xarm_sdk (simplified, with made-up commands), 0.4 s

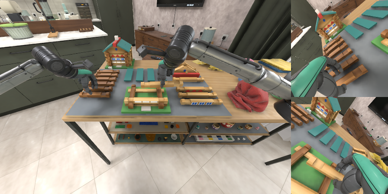R 585 -78 113, 0 0 -100, 100 -1 0, 20, tips 15 28 124, 24 62 126, 7 63 125, -10 42 56, -22 42 51. L 594 274 66, -1 -1 -100, -100 0 1, 32, tips 14 -23 124, 24 -71 126, 6 -70 125, -10 -40 66, -21 -39 60. Base. Head 0 29. Camera 198 0 378, 73 0 -68, 0 -100 0
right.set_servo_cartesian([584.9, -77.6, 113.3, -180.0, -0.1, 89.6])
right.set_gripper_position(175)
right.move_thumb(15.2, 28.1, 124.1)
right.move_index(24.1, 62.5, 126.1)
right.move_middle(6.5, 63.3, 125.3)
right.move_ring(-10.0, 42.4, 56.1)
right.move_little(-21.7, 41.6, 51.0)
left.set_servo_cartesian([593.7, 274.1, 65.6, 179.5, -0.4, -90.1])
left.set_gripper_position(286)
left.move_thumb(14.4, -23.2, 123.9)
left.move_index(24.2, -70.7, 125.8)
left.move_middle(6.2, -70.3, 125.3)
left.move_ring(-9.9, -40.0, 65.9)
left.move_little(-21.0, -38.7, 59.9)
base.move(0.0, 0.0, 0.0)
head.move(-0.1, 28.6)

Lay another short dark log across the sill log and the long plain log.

right.set_servo_cartesian([618.3, -7.2, 92.5, -180.4, -0.3, 89.6])
right.set_gripper_position(44)
right.move_thumb(16.3, 38.3, 122.1)
right.move_index(23.1, 55.6, 124.2)
right.move_middle(6.3, 57.8, 123.2)
right.move_ring(-10.1, 42.6, 56.0)
right.move_little(-21.5, 41.5, 50.5)
left.set_servo_cartesian([593.6, 274.1, 65.4, 179.4, -0.3, -90.2])
left.set_gripper_position(290)
left.move_thumb(14.6, -22.6, 124.0)
left.move_index(24.2, -70.8, 125.8)
left.move_middle(6.1, -70.4, 125.2)
left.move_ring(-9.9, -40.2, 65.5)
left.move_little(-20.8, -38.7, 59.9)
base.move(-0.1, 0.0, 0.0)
head.move(-0.2, 28.7)
